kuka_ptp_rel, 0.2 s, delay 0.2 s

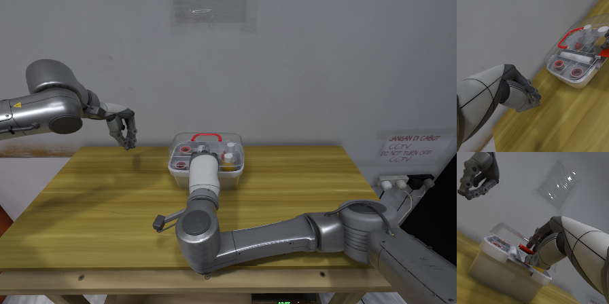R joints 62 16 -85 109 -29 -101 93, 597 116 877, 80 6 -60, 60 4 80, 15, tips 16 35 135, 26 65 135, 6 66 135, -11 43 71. L joints 63 84 -58 121 71 -59 43, 635 337 912, 0 0 -100, -96 27 0, 0, tips 18 -45 134, 26 -55 136, 6 -55 135, -11 -44 66. Torso joints 562. Base. Head 5 37. Camera 142 10 1275, 80 7 -60, 9 -100 0

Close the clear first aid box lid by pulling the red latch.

R: PTP_REL {A1 -0.30, A2 -0.04, A3 -0.34, A4 -0.43, A5 -0.30, A6 0.25, A7 0.41}
R: GRIP(13.5)
R: SET_middle({middle_x 1.0, middle_y -0.8, middle_z 0.1})
L: PTP_REL {A1 0.55, A2 -0.87, A3 0.03, A4 -1.07, A5 1.14, A6 0.10, A7 -2.08}
